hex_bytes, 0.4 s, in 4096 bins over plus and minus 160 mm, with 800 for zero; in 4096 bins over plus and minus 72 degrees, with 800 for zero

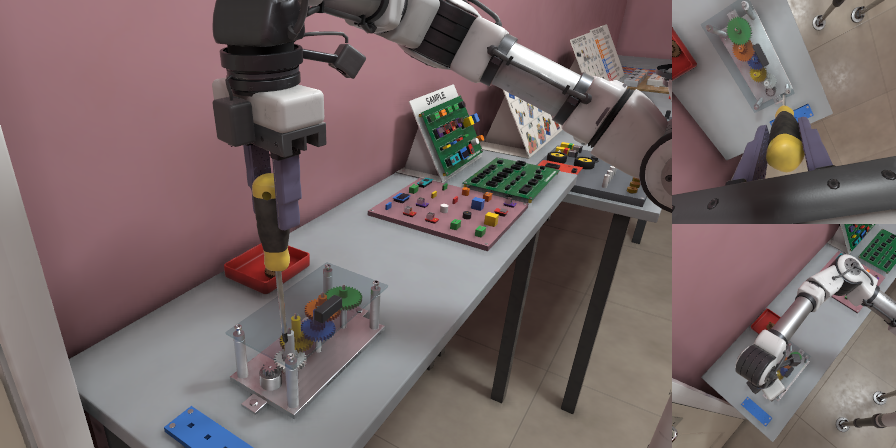R -58 210 458, 3 100 2, 65 0 -76, 33. Base. Camera 1275, 0 44 90, 100 -1 0

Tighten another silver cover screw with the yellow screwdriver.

7E46DE7FD81B7FA2D6C90800800800
